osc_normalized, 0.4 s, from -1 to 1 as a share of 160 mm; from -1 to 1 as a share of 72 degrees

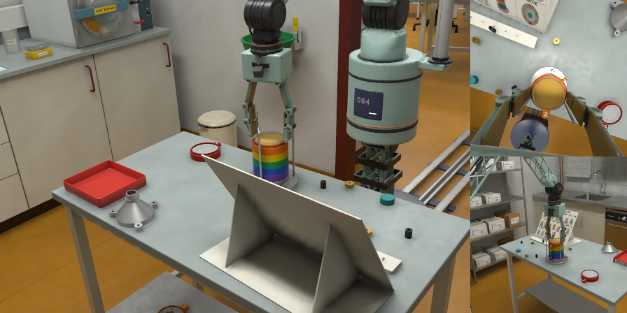R 820 43 174, 0 0 -100, 21 -98 0, 101. Base. Camera 1877 890 756, -66 -62 -44, -66 75 -6

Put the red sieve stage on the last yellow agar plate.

[-0.002, -0.011, 0.187, 0.000, 0.000, 0.000, -0.15, 0.000, 0.000, 0.000]
